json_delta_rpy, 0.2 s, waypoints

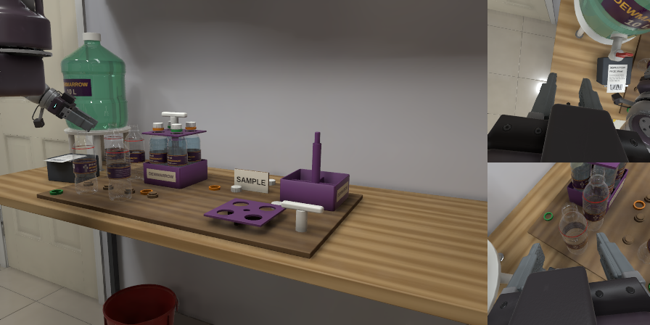R 543 -33 185, 32 -75 -58, -92 -39 -1, 80. L 589 261 343, 35 -11 -93, -30 -95 1, 36. Base. Camera -576 -764 315, 96 20 -20, 20 -98 0

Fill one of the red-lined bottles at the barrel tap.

{"right": {"position": {"x": 3.6, "y": -22.3, "z": -19.6}, "rotation": {"roll": 0.0, "pitch": -0.1, "yaw": -0.3}, "grip": 0.82}, "left": {"position": {"x": 0.1, "y": 0.3, "z": -0.1}, "rotation": {"roll": -0.1, "pitch": 0.0, "yaw": 0.0}}, "base": {"forward": -0.4, "left": 0.1, "turn_left": 0.0}}
